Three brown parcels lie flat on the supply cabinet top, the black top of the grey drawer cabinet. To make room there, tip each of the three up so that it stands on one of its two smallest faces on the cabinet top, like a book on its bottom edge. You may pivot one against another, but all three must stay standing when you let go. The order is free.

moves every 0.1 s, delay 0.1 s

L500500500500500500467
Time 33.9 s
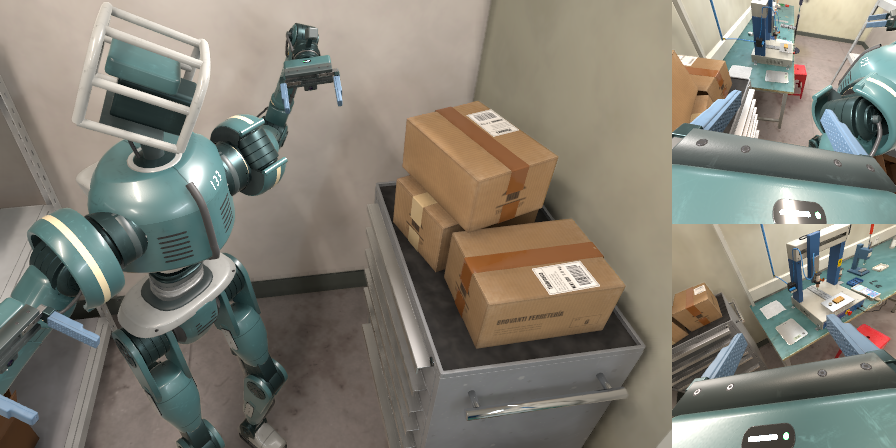C541 R411647344590534472472496404110e341700356 L487640515514537408401509489110e452689569

L503501498500499500500
L507503494501497501500
L514506488501493502500
L521509482502490503500
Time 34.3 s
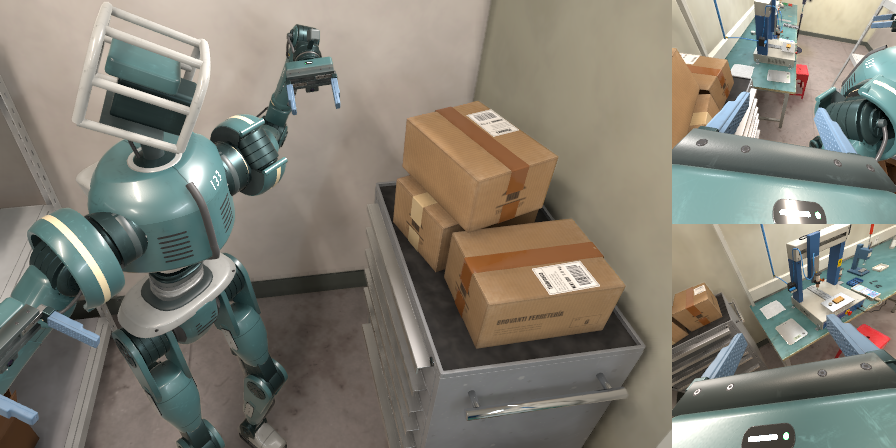C541 R411647344590534472472496404110e341700356 L490641512518538409402508484080e451689569

L527512477502487505500
L533515473502484506500
L536516471503482506500e499487505
L537516471503482505500
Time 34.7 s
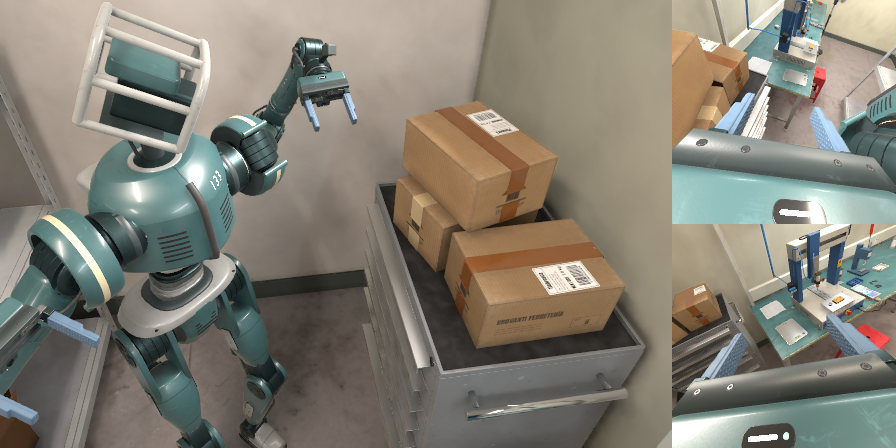C541 R411647344590534472472496404110e341700356 L503647501534544417407501463077e450685570

L541514473503482505500
L544509477503482506500
L547507477503482506500e532460507
L547509474502482506500e540460502
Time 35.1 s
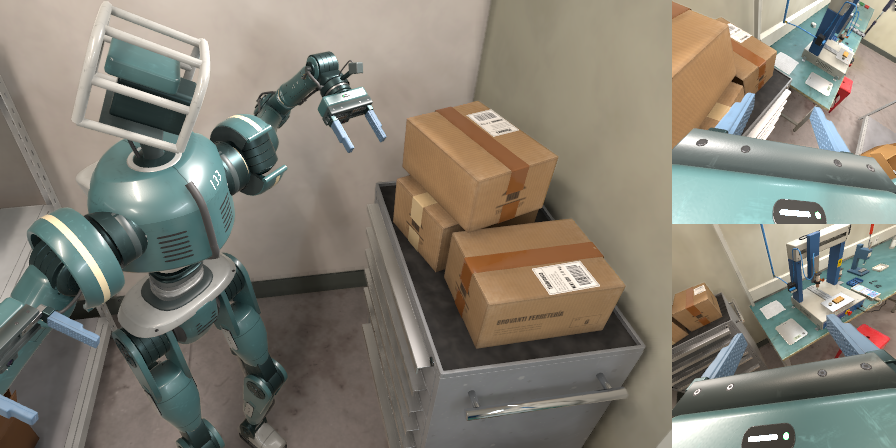C541 R411647344590534472472496404110e341700356 L522652491550552431420496440077e458670574

L545513470502481506500e549463496
L539516468503482505500e557471488
L533520466503482505500
L527524467503481506500
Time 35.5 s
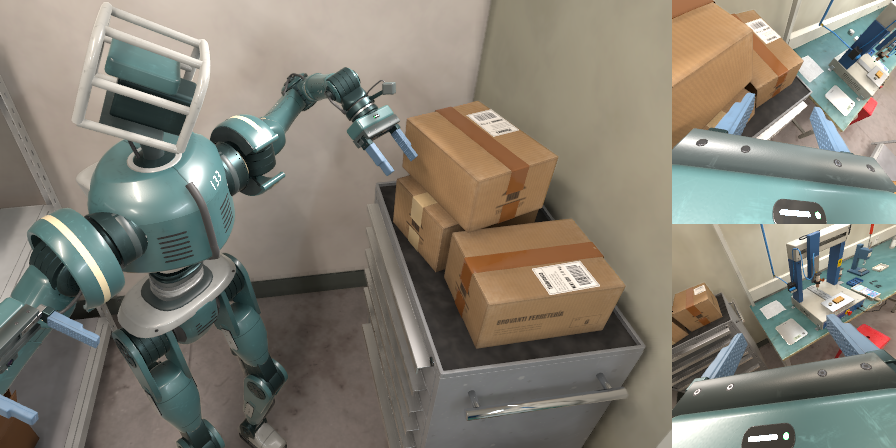C541 R411647344590534472472496404110e341700356 L539659477561560448440493420077e481657569

L524525469503481506500
L524524471502482506500
L527523473502482506500
L531521474503482506500
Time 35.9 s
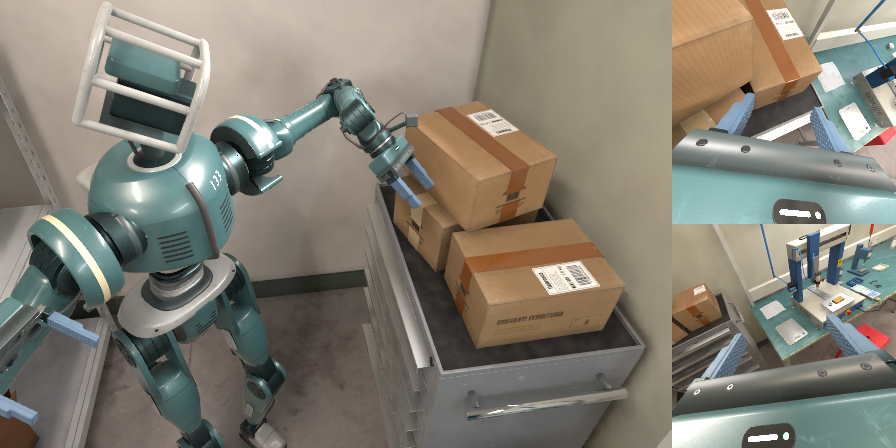C541 R411647344590534472472496404110e341700356 L550669464567567469464492407077e507657552

L533520473504482506500
L534521473504482506500
L534521474503482506500e528507448
L532522476503482506500e521505453
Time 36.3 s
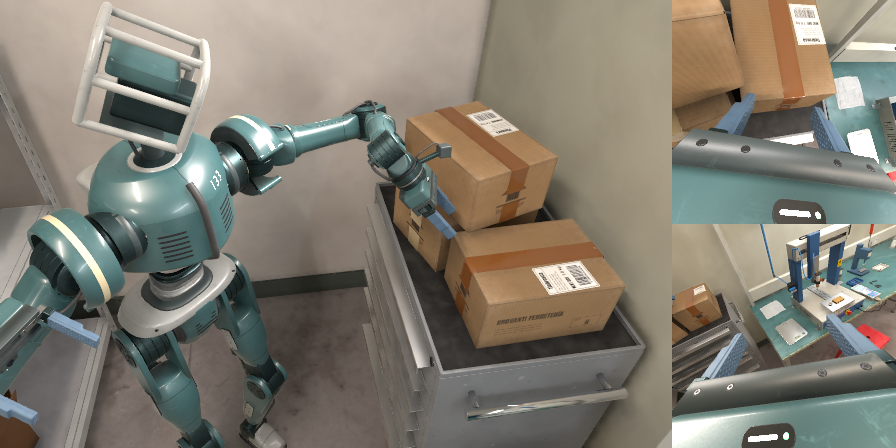C541 R411647343590534472472496404110e341700356 L565678453566575490491495401077e522661529

L529523479503483505500
L525523484503486504500
L518519490502490503500
L511514496501493502500
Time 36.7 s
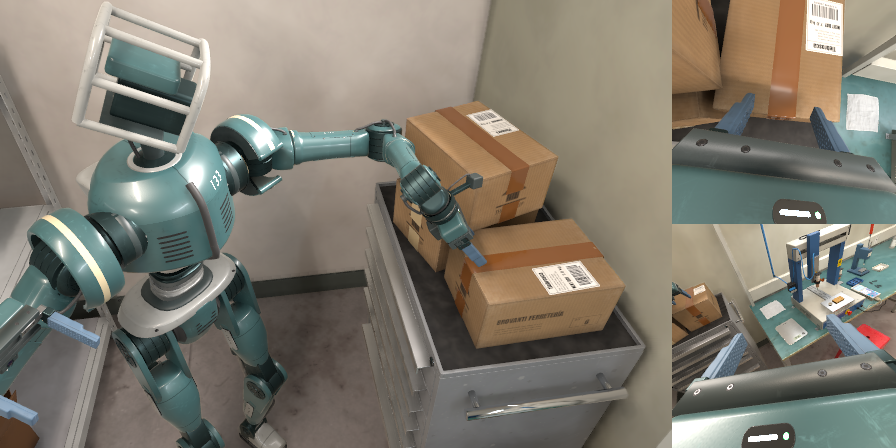C541 R411647343590535472472496404110e341700356 L575688446561579507512500401077e528664513

L505509499500496501500
hold
hold
L500500501500500500500
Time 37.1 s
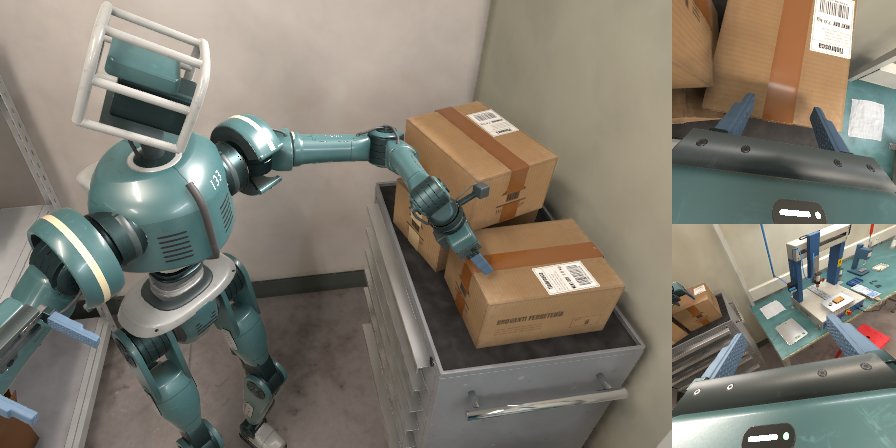C541 R411647344590534472472496404110e341700356 L576690445560580510516500401077e528664511

hold
L500501501
L500507504
L500513506
L500515504
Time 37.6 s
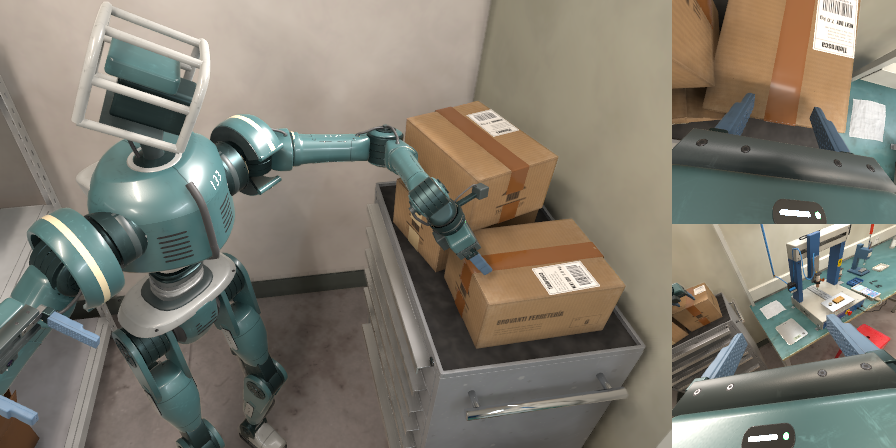C541 R411647344590534472472496404110e341700356 L576693447560580510516500401077e527666513

L500514501
L500513500
L500516500
L501518500
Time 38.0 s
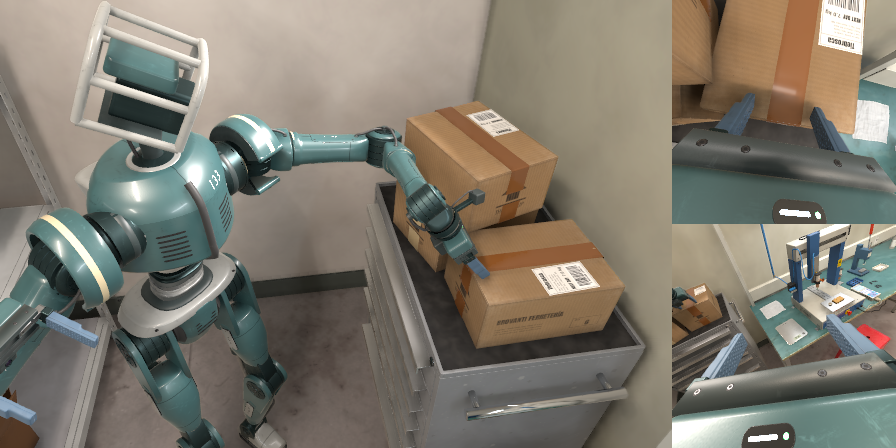C541 R410647344590534472472496404110e341700356 L576696447561578510516500401077e527667513

L501520500499500503500
L502520496
L502520491
L504520484
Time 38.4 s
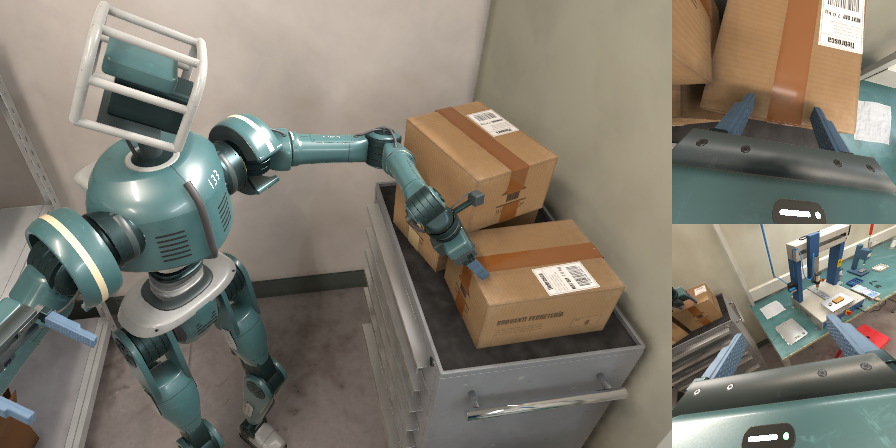C541 R410647344590534472472496404110e341700356 L576696447562578511516501401077e527667512

L505520479
L505520478
L504520481
L502520489
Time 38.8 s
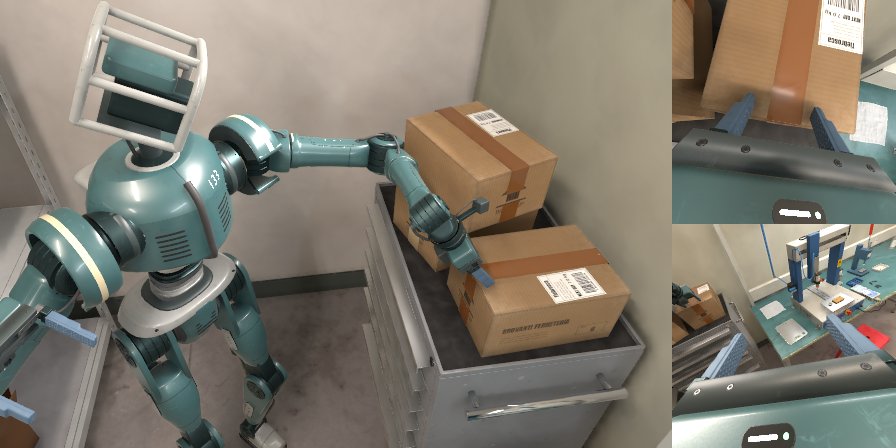C541 R410647344590534472472496404110e341700356 L577696440561578512518501402077e528667505

L501520495
L501520497
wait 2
L498521497
L495522498
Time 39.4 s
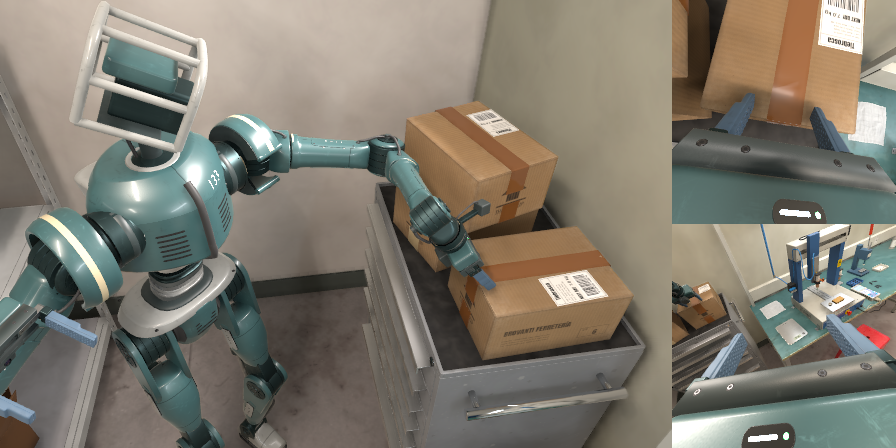C541 R410647344590534472472496404110e341700356 L577696440562578512518501402077e528667505

L489522497
L485522496
L484523496
L486524497
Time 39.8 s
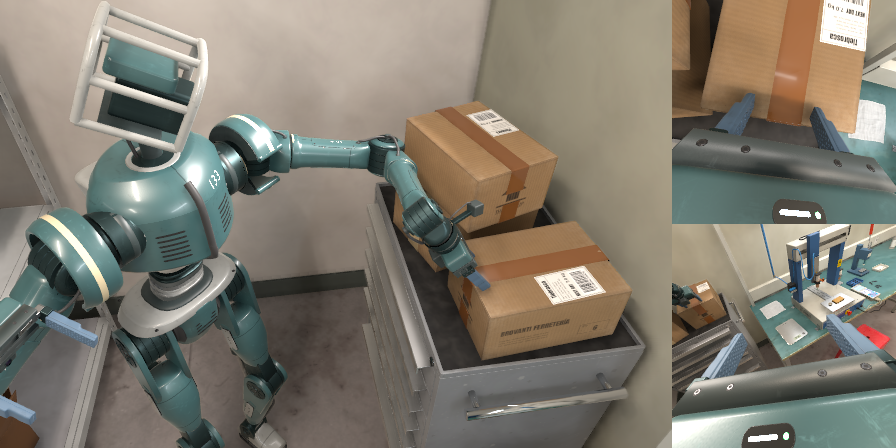C541 R410647344590534472472496404110e341700356 L573696439563577512517501401077e528668505

L488524497
L488524498
L486524497
L484525497
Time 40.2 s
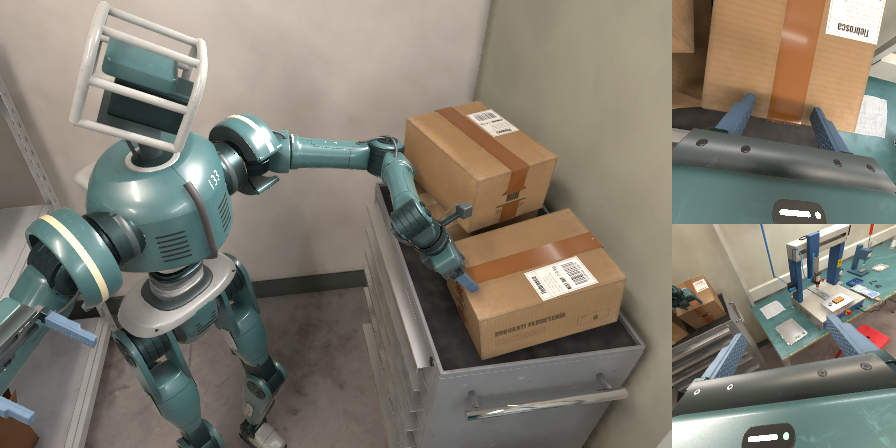C541 R410647344590534472472496404110e341700356 L567696438562577512516502401077e528668504

L482526497
L482526497
L483527498e499506505
L484527498e499503505
